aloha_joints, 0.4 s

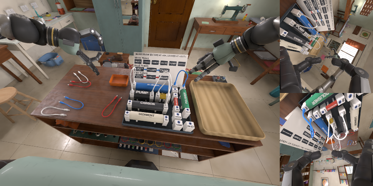R joints 127 61 -116 101 -54 32 -10, 590 -232 1162, 26 57 -78, -90 44 2, 25, tips 0 -22 129, 23 101 131, 0 20 130, -23 103 129. L joints 99 80 -77 116 -43 32 -76, 538 210 1250, 38 -81 -44, 45 -26 86, 24, tips 0 22 129, 23 -102 130, 0 -19 131, -23 -101 131. Torso joints 753. Base. Head 6 50. Camera 131 8 1474, 63 6 -77, 10 -100 0
[1.724, 1.403, -1.338, 2.031, -0.758, 0.558, -1.333, 0.19, 0.000, 0.022, 0.129, 0.023, -0.102, 0.130, 0.000, -0.019, 0.131, -0.023, -0.101, 0.131, 2.215, 1.060, -2.017, 1.770, -0.941, 0.561, -0.172, 0.20, 0.000, -0.022, 0.129, 0.023, 0.101, 0.131, 0.000, 0.020, 0.130, -0.023, 0.103, 0.129, 0.753, 0.000, 0.000, 0.000, 0.098, 0.881]

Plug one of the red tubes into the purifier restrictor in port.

[1.743, 1.387, -1.344, 2.086, -0.816, 0.444, -1.606, 0.19, 0.000, 0.022, 0.129, 0.023, -0.103, 0.129, 0.000, -0.020, 0.131, -0.023, -0.103, 0.128, 2.228, 0.991, -1.934, 1.941, -0.913, 0.521, 0.090, 0.19, 0.000, -0.022, 0.129, 0.023, 0.103, 0.128, 0.000, 0.020, 0.130, -0.023, 0.103, 0.129, 0.752, 0.000, 0.000, 0.000, 0.097, 0.881]
